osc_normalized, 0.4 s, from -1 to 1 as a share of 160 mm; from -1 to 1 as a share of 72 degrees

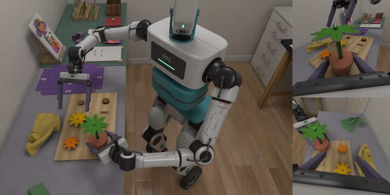R 524 -229 161, 48 44 -76, 67 -74 -1, 123. L 508 -67 66, 2 -91 -42, -100 -3 0, 91. Base. Camera 718 528 966, -45 -52 -72, -76 65 0

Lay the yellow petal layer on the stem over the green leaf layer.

[-0.068, -0.212, -0.492, 0.011, -0.010, 0.081, -0.87, 0.000, 0.000, 0.000, 0.000, 0.000, 0.000, -0.34, 0.000, 0.000, 0.000]
